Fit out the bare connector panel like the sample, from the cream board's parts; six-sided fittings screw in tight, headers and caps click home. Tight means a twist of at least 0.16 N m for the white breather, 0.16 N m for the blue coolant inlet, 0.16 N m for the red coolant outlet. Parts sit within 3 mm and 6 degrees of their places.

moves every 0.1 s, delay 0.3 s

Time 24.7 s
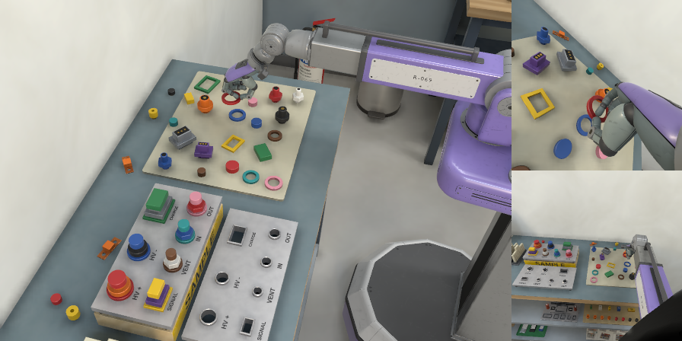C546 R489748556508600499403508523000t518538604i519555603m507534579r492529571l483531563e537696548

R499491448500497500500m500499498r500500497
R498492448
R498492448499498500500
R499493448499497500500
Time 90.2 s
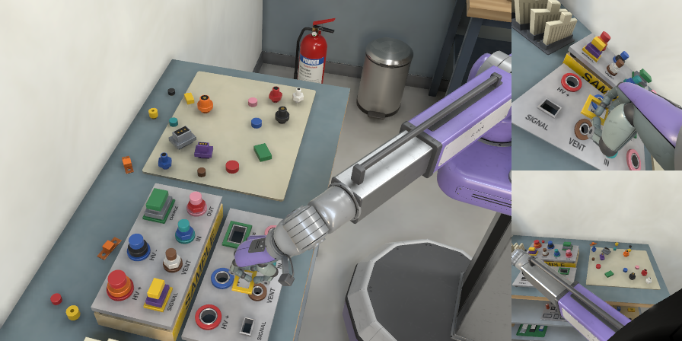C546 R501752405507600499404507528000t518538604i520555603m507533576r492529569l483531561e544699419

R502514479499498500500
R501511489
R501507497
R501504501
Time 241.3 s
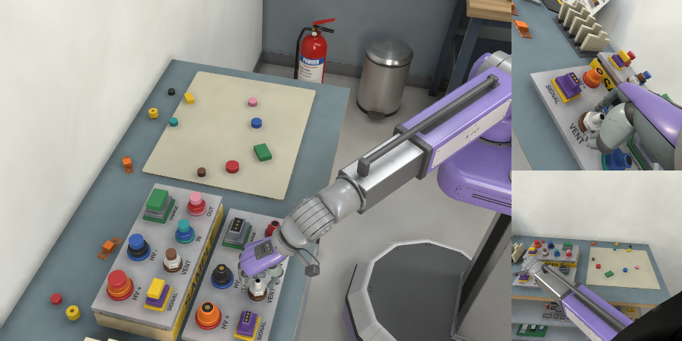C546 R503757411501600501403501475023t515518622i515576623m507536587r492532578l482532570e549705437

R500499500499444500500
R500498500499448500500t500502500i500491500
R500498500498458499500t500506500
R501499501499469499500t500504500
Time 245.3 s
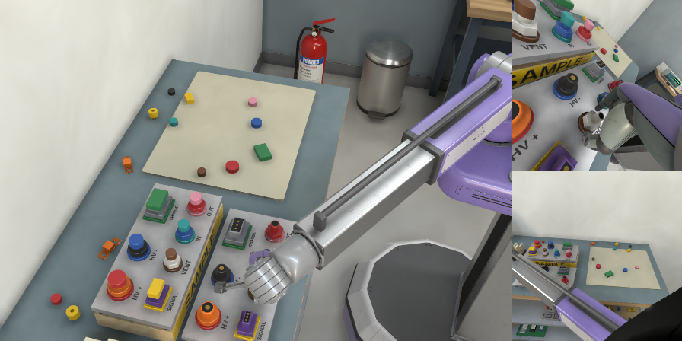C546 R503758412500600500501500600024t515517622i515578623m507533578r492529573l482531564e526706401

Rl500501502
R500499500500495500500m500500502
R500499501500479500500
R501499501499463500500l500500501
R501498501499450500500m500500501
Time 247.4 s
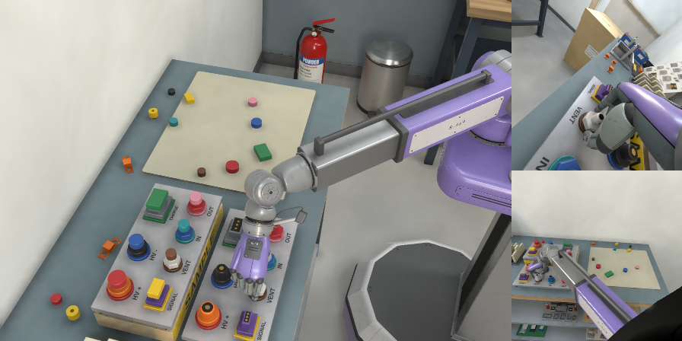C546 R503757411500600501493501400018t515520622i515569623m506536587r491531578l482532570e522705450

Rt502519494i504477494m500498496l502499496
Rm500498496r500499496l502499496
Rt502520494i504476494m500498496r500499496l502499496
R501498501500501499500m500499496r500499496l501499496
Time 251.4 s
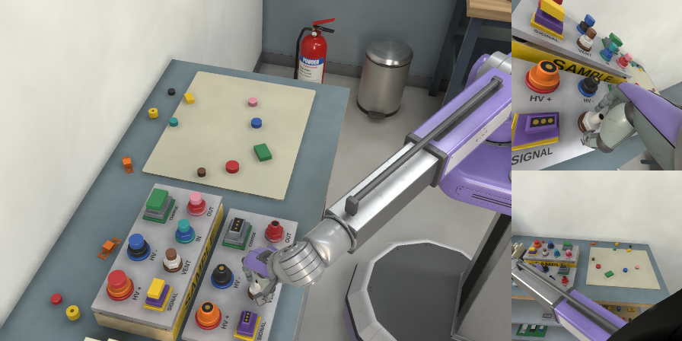C546 R503758412501600500430501572023t514518622i515576623m507536586r492532578l482532570e543706412

R501499501499444500500
R500499501499444500500
R499499501498445500500
R500499501498445500500
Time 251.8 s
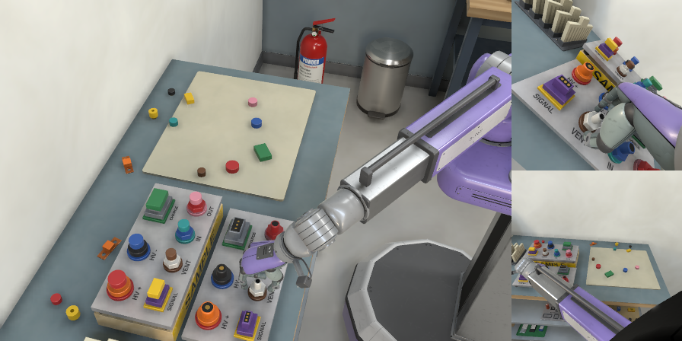C546 R503758411501600501400501501023t514518622i515576623m507536587r492532578l482532571e550705431

R500499501498445500500
R500498500498444500500
R500498500498446500500t501502499i500499500
R500498500498454499500t501506499i500496500
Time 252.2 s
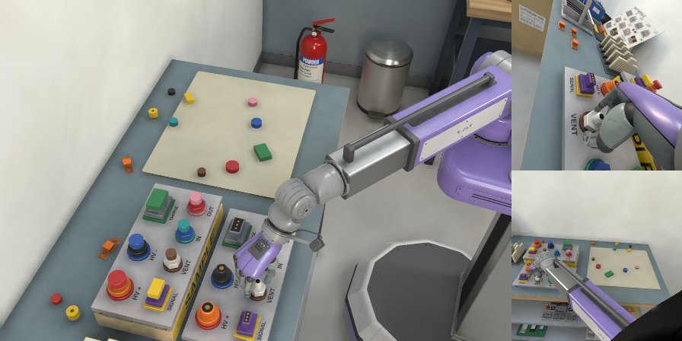C546 R503758412501600502429502429023t514518622i515576623m507536587r492532578l482532570e541705446

R500499501499465499500
R501499500499477499500t500504500
R501499501500487499500t500503500i500497500
R501499501500495499500t500498500
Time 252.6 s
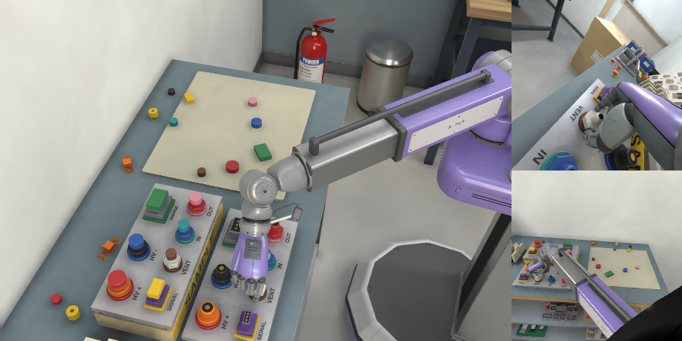C546 R503758411499600501495500400020t515521622i515575623m507536587r492532578l482532570e524706451

Ri500498500
Ri500497500
R501499500500500500500
hold
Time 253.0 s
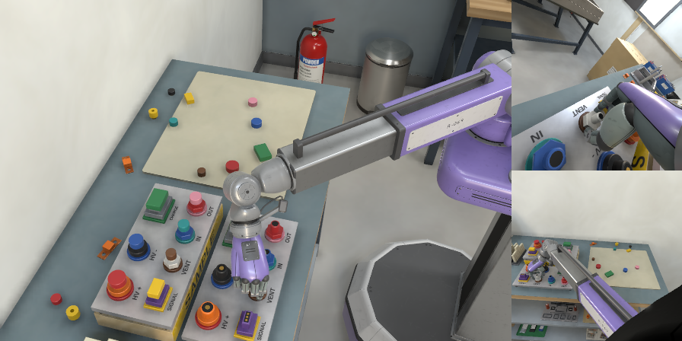C546 R503758411500600500518500402015t515523622i515571623m507536587r492532578l482532570e517706449

Rt500507499i500496499m500499499r500499499
Rt501515497i502488498m500498496r500499496l501499497
R500498501500503500500t501514497l502499496
R500498501500518500500t502521494i503480495m500498496r500499496
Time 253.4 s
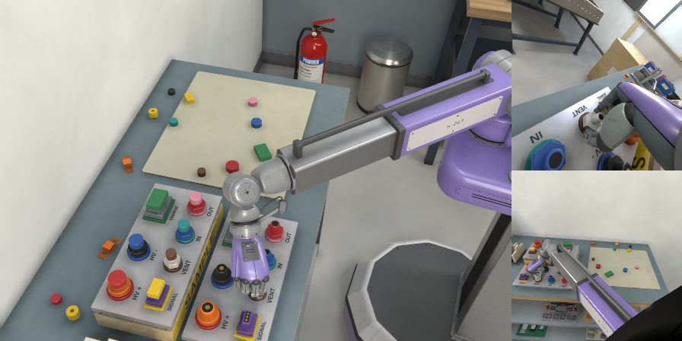C546 R503758411500600500518500402016t515522622i515569623m507536587r492532578l482532570e517706449

R501499501500534500500t502521493i503479494m500498496r500499496l502499496
R501499502500546500500t502522493i502478494m500498496r500499496l501499496
R501499502500553501500m500499496r500499496l501499496
R501499501501555501500m500499496r500499496l501500496
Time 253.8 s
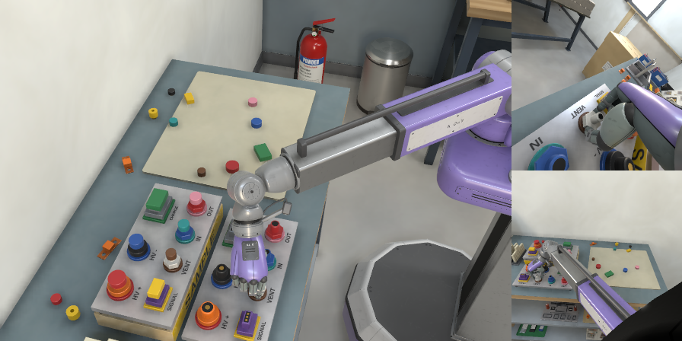C546 R503758411501600500502500400010t515525622i516567623m507534582r492531574l483531566e519706450

R501499501501555501500m500499496r500499496
R501499501500555501500i504477494m500499496r500499496l501500498
R501499501500555501500m500499496r500499496l500500498
R501499501501555501500
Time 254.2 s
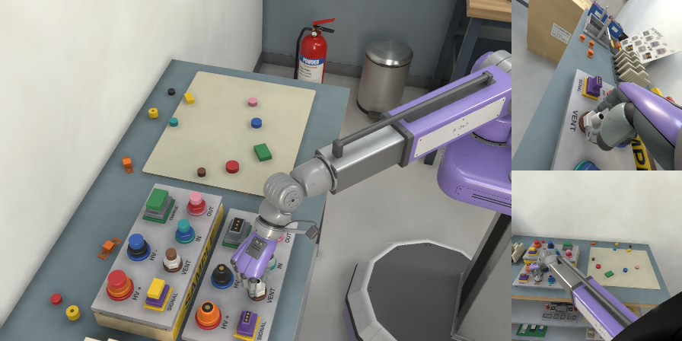C546 R503758412502600501433502425009t515526622i515567623m507533577r492529570l483530561e538706449

R501499501502555501500t504521493m500500497r499500496l500501499
R501499501502556501500
R501499501501556500500
R501499501501556500500t504521493m500501498l501501500
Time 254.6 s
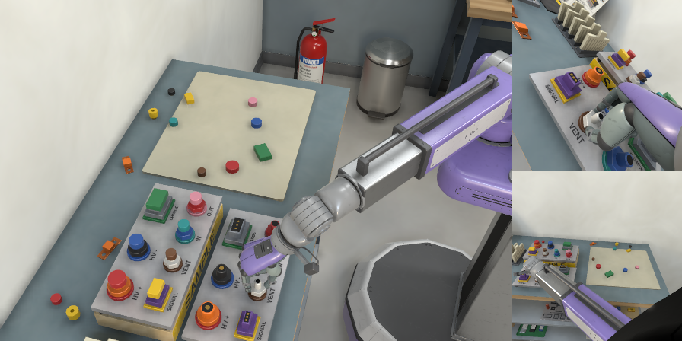C546 R503758412501600499400501505008t514526622i517567623m507532572r492528566l483530558e550706431

R501499500501556500500
R501499500502556499500
R501499500501553499500t503515495i501484496
R501499500501545499500t501505499i500495499r500500499l500499500
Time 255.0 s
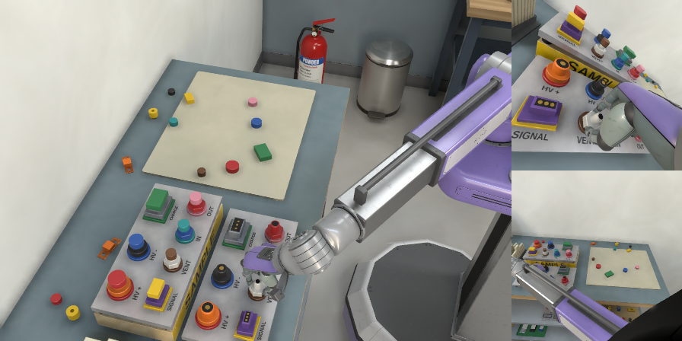C546 R503758412500600499426501568009t515526622i517567623m507532570r492529565l483531557e546706416

R501499500501534499500t500499500i500501500r500500501l500499500
R501499500501522499500r500500501l500500501
R501499501500512499500t500499500r499500500l500501500
Ri501500500r500500499
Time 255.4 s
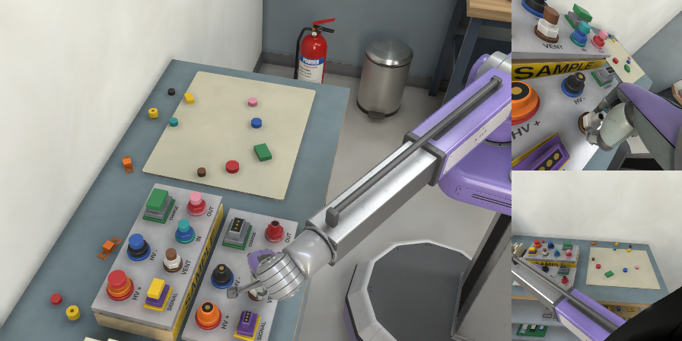C546 R503758412499600499486500599010t514525622i516568623m507533570r492529564l482531557e532706403

R501499501500501499500t501497500i501503500
Rt501493500i500507500m500500505r500500503l500500502
Rt501494500i499507500m500501511l500500506
Rt500497500i498504500m500502511r500502509l500500510
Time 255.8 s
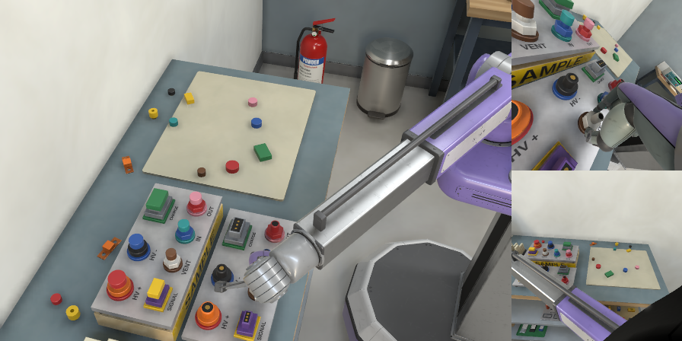C546 R504758412500600500502500600013t514523622i517570623m507533570r492529565l482531556e526706401

R500498501500496500500m499503510l500500506
R500499501500482500500t500501500m499503507r500501505l500501507
R500499500500467500500m500501503r499501505l500501506
R501499501500455500500m500501502r499501503l500501502
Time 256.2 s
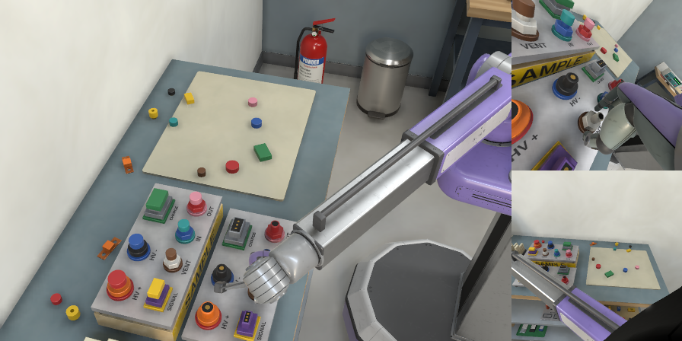C546 R503758412501600500501500600023t515518622i516577623m507534581r492530572l482531564e526706401

R501499501499447501500r500501502l500501502
R501499501499445501500l501501502
R501499500499444501500m500500501l501500502
R500499500500444501500
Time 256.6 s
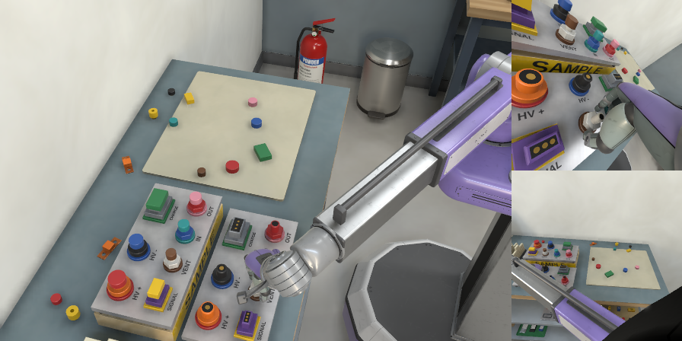C546 R503758412501600500453500588023t515519622i515577623m506536586r491531577l482532569e535706405

R501499501499444501500
R500499501499445500500
R501499501499445500500
R500499501498445501500
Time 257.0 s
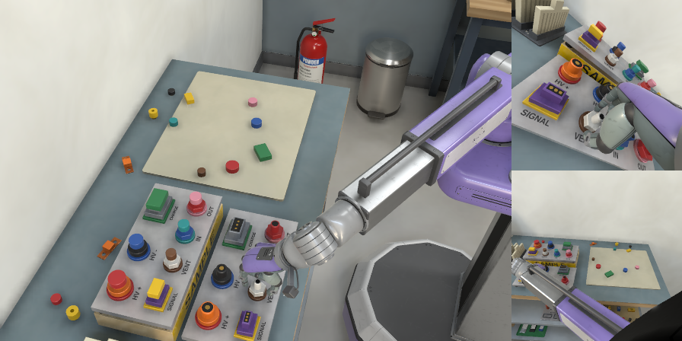C546 R503758412501600501404501528023t515519622i515577623m506536587r492531578l482532570e549706421

R500498501498445501500
R500498501498445500500
R500499500499445500500
R500499500498444500500
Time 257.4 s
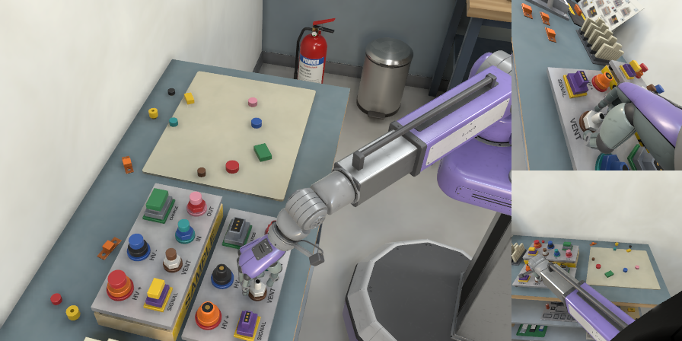C546 R503758412501600501412501452023t515519622i515577623m506536587r492531578l482532570e547706440

R500498500498446499500t500502500i500497500
R500498500498455499500t500505500i500494500
R500499501499467499500i500494500
R501499501500478499500t500504500i500493500
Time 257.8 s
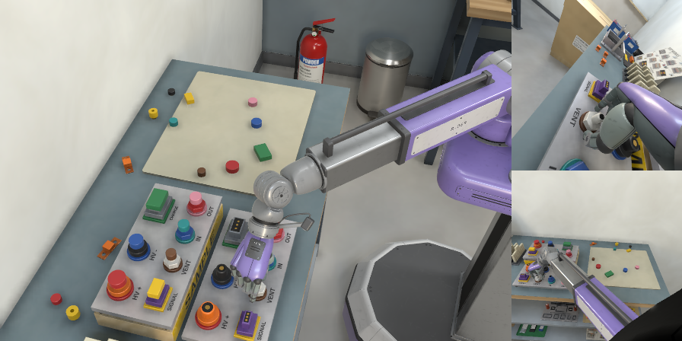C546 R503758411500600501472501404023t515519622i515577623m506536587r492531578l482532570e533706450

R501499501500488499500t500504500
Rt500504500
Rt500504499i500494499
R501499501500499500500t501512496i502485497m500499497r500499496l501500498
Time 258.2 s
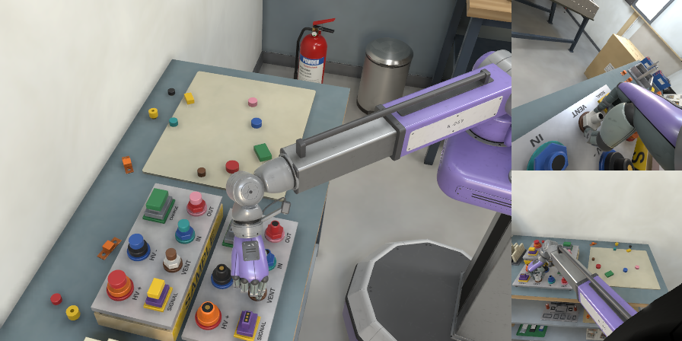C546 R503758411500600500515500401014t515524622i515569623m506536587r492531578l482532570e518706449

Rt502519493i504477494m500498496l501499496
Rt502521493i504476494m500498496r500499496l502499496
R501498501500505500500t502521493m500498496r500499496l502499496
R501498501500520500500m500498496r500499496l501500496
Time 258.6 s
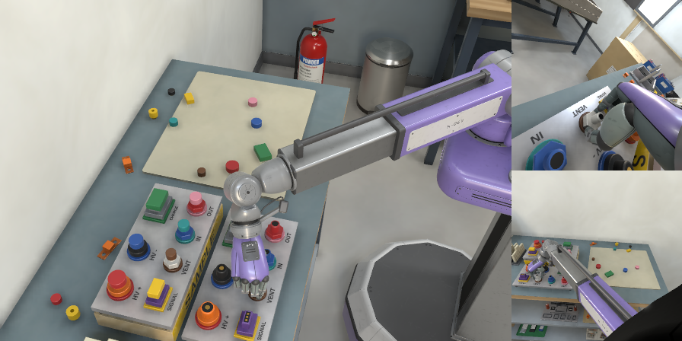C546 R503758411500600500517500401011t515525622i515567623m506536585r492531577l482532569e517706449

R501499501500537500500m500499496r500499496l501499496
R501499501500549500500m500499496r500499496l501499496
R501499502500556501500m501499496r500499496l501500497
R501499502501558501500t504521493m501499496r500499496
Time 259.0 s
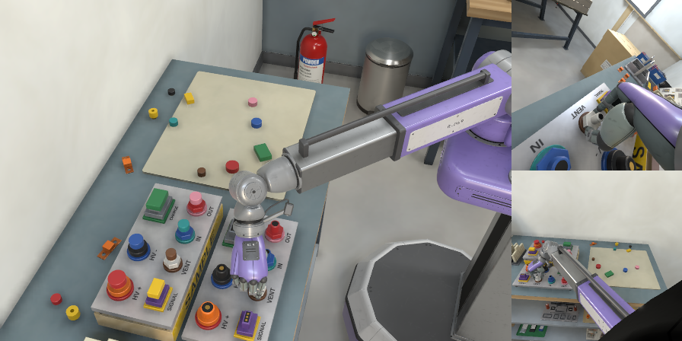C546 R503758411501600500498500400009t514526622i516567623m506533580r492530572l483531563e520706450

R501499501501557501500i503476493m500499496r500499496l500501498
R501499501500557501500
R502499501500558501500m500500497r500500496l500501498
R502499501501559501500
